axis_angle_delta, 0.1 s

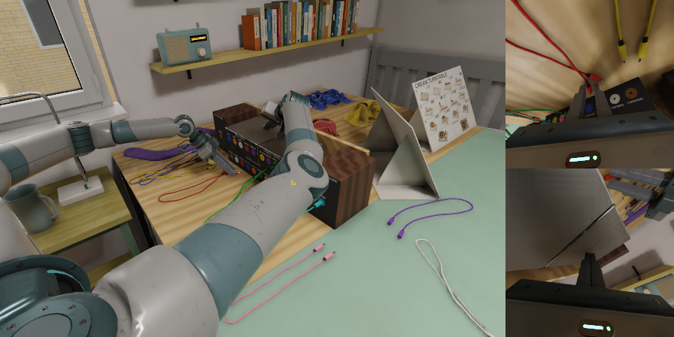R 919 86 179, 47 68 -56, -42 73 54, 0. L 791 182 18, 37 -43 -82, 76 65 0, 21. Base. Camera 89 -425 595, 69 49 -53, 55 -83 -7

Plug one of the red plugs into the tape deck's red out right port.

right position: 0.0 0.1 -2.1; rotation: -0.60 0.80 0.01 2.2; gripper: 0.7
left position: 0.2 0.0 -0.1; rotation: 0.17 0.98 0.13 0.1; gripper: 0.0
